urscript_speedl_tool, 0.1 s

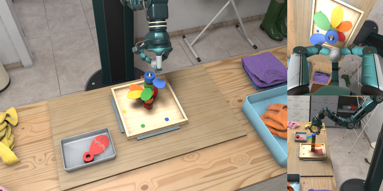R 62 713 711, 0 100 0, -13 0 99, 29, tips 0 -23 135, 20 11 135, -19 11 135. Camera 966, 2 78 62, 100 -3 0

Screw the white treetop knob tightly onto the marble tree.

speedl(in_tool([0.064, -0.071, -0.012, 0.00, 0.00, 0.08]), a=5)
rq_move(231)
set_thumb([0.000, 0.000, 0.000])
set_index([0.000, 0.000, 0.000])
set_middle([0.000, 0.000, 0.000])
